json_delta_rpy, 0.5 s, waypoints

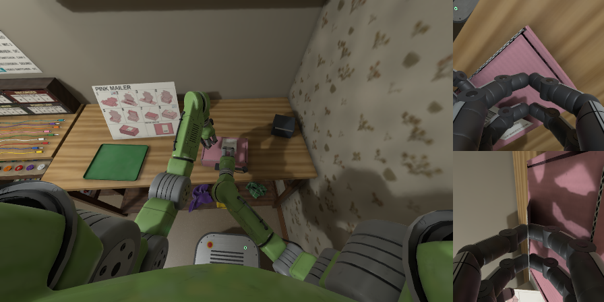R 530 25 113, 95 -1 -33, -33 0 -95, 0, tips 19 -5 145, 18 4 146, -18 5 146, -18 -5 146. L 547 126 142, 2 -6 -100, 67 74 -3, 0, tips 19 6 146, 18 -7 146, -18 -6 146, -18 7 146. Base. Camera 104 6 777, 54 4 -84, 7 -100 0

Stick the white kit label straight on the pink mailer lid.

{"right": {"position": {"x": -2.9, "y": 0.4, "z": -8.9}, "rotation": {"roll": 0.0, "pitch": 14.1, "yaw": 0.0}, "thumb": {"thumb_x": 0.0, "thumb_y": 26.4, "thumb_z": -18.0}, "index": {"index_x": 0.0, "index_y": -38.4, "index_z": -30.2}, "middle": {"middle_x": 0.0, "middle_y": -37.6, "middle_z": -29.4}, "ring": {"ring_x": 0.0, "ring_y": 39.5, "ring_z": -29.8}}, "left": {"position": {"x": 63.9, "y": -19.1, "z": -4.1}, "rotation": {"roll": -1.5, "pitch": 5.0, "yaw": -41.2}, "thumb": {"thumb_x": 0.0, "thumb_y": -2.4, "thumb_z": -1.1}, "index": {"index_x": 0.0, "index_y": 2.9, "index_z": -1.7}, "middle": {"middle_x": 0.0, "middle_y": 3.3, "middle_z": -1.8}, "ring": {"ring_x": 0.0, "ring_y": -3.2, "ring_z": -1.9}}}
